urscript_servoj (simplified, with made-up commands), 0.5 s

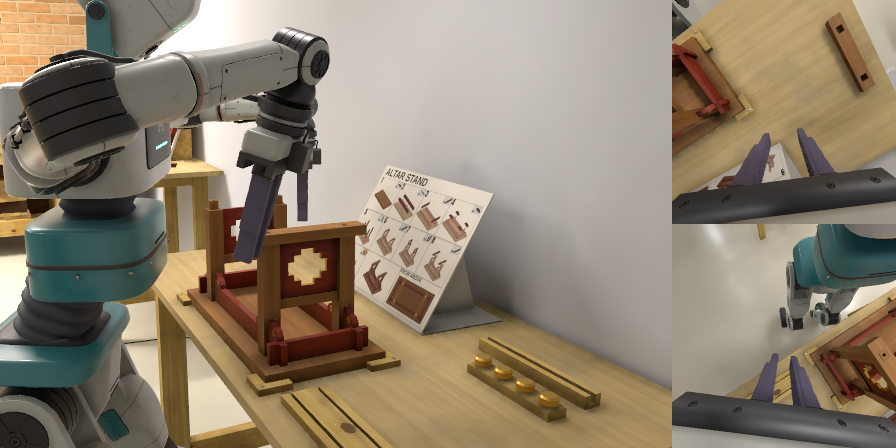R joints 121 66 -102 117 -56 105 71, 309 -278 259, -26 8 -96, 29 96 0, 21. L joints 102 83 -99 105 -88 93 21, 392 455 150, 0 0 -100, 1 100 0, 49. Torso joints 339. Base. Camera 368 -1148 494, 6 97 -22, 100 -6 1
right: servoj([2.1099, 1.1485, -1.7752, 2.0377, -0.9830, 1.8279, 1.2388])
right: rq_move(213)
left: servoj([1.7829, 1.4524, -1.7207, 1.8300, -1.5317, 1.6215, 0.3636])
left: rq_move(157)
set_torso([0.339])
set_base([0.000, 0.000, 0.0000])

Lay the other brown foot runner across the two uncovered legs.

right: servoj([2.1089, 1.1455, -1.7750, 2.0355, -0.9836, 1.8266, 1.2391])
left: servoj([1.7831, 1.4561, -1.7199, 1.8308, -1.5313, 1.6230, 0.3605])
set_base([0.031, 0.004, 0.2769])
